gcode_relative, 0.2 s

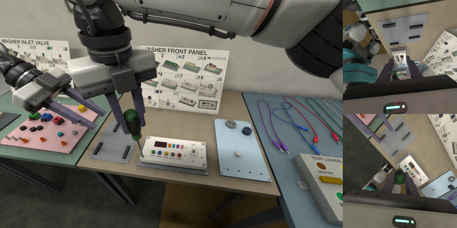R 364 106 200, 0 0 -100, 58 -82 0, 32. L 424 246 149, -7 -70 -71, 100 -10 0, 46. Base. Camera 152 3 450, 71 3 -70, 4 -100 0

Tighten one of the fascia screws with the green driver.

T1 G91 G1 X-0.8 Y1.0 Z-2.3 A0.0 B0.0 C2.0 S0.0
